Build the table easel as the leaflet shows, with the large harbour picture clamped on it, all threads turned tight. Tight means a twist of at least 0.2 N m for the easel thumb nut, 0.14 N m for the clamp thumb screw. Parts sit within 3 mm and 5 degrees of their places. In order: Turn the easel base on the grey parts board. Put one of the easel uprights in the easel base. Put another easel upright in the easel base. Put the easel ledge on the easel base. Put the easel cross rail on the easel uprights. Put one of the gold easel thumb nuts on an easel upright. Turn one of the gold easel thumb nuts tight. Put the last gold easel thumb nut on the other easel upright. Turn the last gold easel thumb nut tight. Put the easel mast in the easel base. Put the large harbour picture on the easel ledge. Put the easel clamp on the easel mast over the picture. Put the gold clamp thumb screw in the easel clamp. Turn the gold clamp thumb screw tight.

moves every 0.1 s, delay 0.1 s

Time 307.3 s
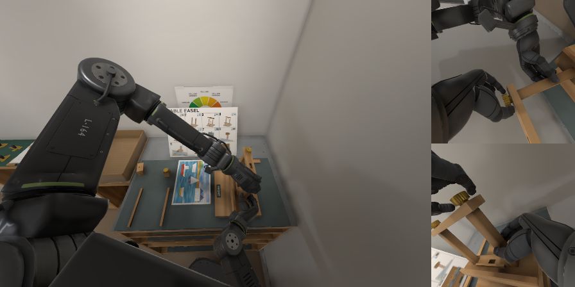C548 R533644312496524597598520499015t512525604i517552606m504553605r490553602l477548592e543629202 L537617312568565535460492591023t514485604i513434605m505464558r491466550l482466546e443537323 E517546

L500499499500503500500t499499501i499503500r500500502l500500502
L500499499499507500500m500500502l500500501
L500499500499508500500r500500502l501500501
Lm500500501
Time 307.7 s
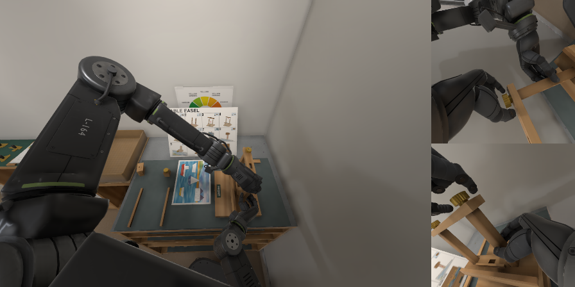C548 R533644311496524597598520499015t512525604i517552606m504553605r490553602l477548592e543629202 L537617312569565533463493593023t513485605i512436605m505464562r491466553l482467548e446534323 E517546

Lr500500502l500500501
Ll500500501
hold
hold
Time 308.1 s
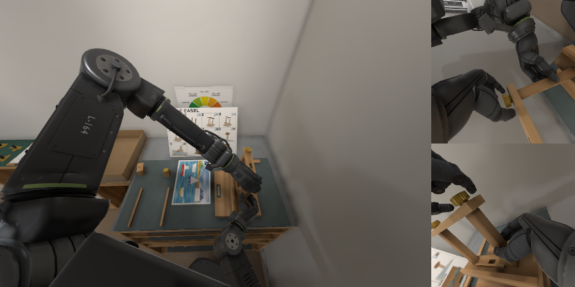C548 R533644311496524597598520499015t512525604i517552606m504553605r490553602l477548592e543629202 L537617312570565530466493594022t513485605i512436605m505464562r491466555l482467550e448533323 E517546

Lt500499500
Lt500494500i500505500
L501500499499501500500
L501500499498507500500t500495500i500505500
L500500501497514500500t500494500i500505500e519492498
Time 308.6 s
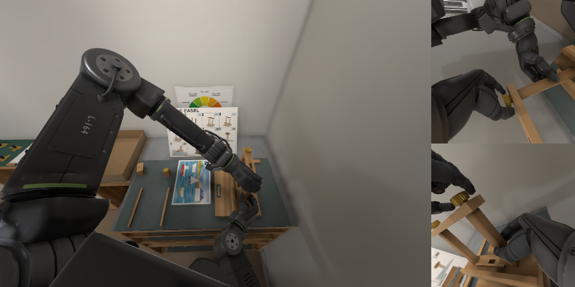C548 R533644311496524597598520499015t512525604i517552606m504553605r490553602l477548592e543629202 L537617312570565529467494594016t513480605i512440605m505464562r491466555l482467550e449533322 E517546

L500499502497519500500i500505500
L500500502496522500500t500500499i500505500e521499500
L500499502496523500500t500492498i501508498e520504501
L499500502496522501500t502475491i504523491m500500498r500500498l500500498e516511503
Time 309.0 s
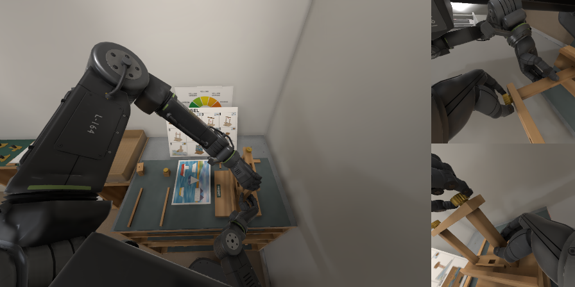C548 R533644311496524597598520499015t512525604i517552606m504553605r490553602l477548592e543629202 L537617312575565512486498599013t513479605i512443606m505464562r491466555l482467550e455531322 E517546

L499500501497517501500t504461481i507535481m500500497l501500498
Lt505459477i508538477r500500497
Lt505459477m500500497l501499498
Lm500500497r500500498
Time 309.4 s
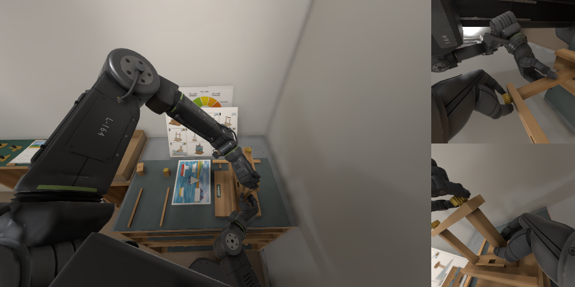C548 R533644311496524597598520499015t512525604i517552606m504553605r490553602l477548592e543629202 L537617313575566497503501600009t513476604i513445605m506464559r491466553l482467548e458533322 E517546

Li508539476r500500498l500500498
Lm500500497r500500498l500500498
hold
L500500499499505500500m500500497r500499498l500500498e502505501
L500500500498509500500e504512503
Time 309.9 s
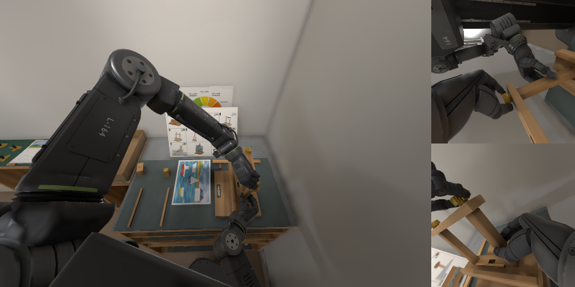C548 R533644311496524597598520499015t512525604i517552606m504552605r490553602l477548592e543629202 L537617313575566496504501600008t513475604i513444605m506464555r492466550l482466545e458533323 E517546

L500500500497513500500e505517504
L500500501497514500500t504462478m500499499r500499498l500499499
L500500500498511500500e505515503
hold
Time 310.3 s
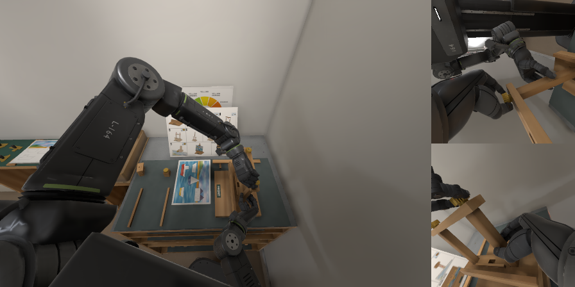C548 R533644311496524597598520499015t512525604i517552605m504552605r490553602l477548592e543629202 L537617313574566484517504598008t514474604i512443605m506463553r492465548l482466543e460538323 E517546

hold
Lt504464480i509541475r500499499l500499499
L499500498500501500500
hold
L500500498500502500500
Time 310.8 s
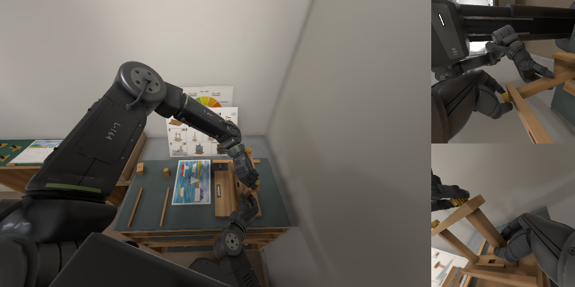C548 R533644311496524597598520499015t512525604i517552605m504552605r490553602l477548592e543629202 L537617313573566482520504598008t514474603i512443605m506463553r492464547l481465542e460539324 E517546

L500500499499507500500
L501500500497513500500e509515501
L501500500496518500500e513523502
L501500501496519500500
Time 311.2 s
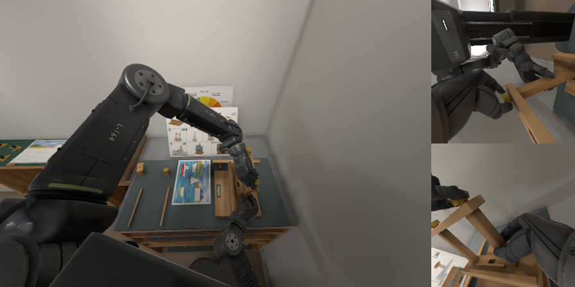C548 R533643311496524597598520499015t512525604i517551605m504552605r490553602l477548592e543629202 L537617313571565474530506595008t514474603i512443605m506463553r492464547l481465542e462542324 E517546

L501500500497514500500e512520501
hold
L500500498
L499500498500502500500
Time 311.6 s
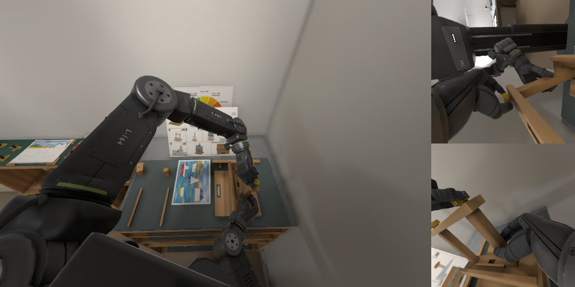C548 R533643311496524597598520499015t512524604i517551605m504552605r490553602l477548592e543629202 L537617313568564464540508591008t514474603i512443605m506463553r492464547l481465542e464546324 E517546

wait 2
L500500498t501472487i506534483
L500500498500500500500t500490497i502513497e498505501
Lt500501500i500499500
L500500498500499500500t500501500i499498500
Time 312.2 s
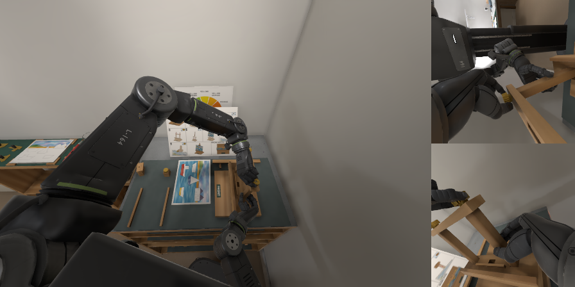C548 R533643311496524597598520499015t512524604i517551605m504552605r490553602l477548592e543629202 L537617313567565464541508591009t514475604i512443606m506463553r492464547l481465542e464547324 E517546

L499500497501493500500t500501500i500498500e487502502
L499500497503486500500t500501500i500498500e475502503
L499499496504480500500t500506500i500495500m500500501r500501501l500500501
L499498496505477500500t500512500i500491500m500501505l501502502
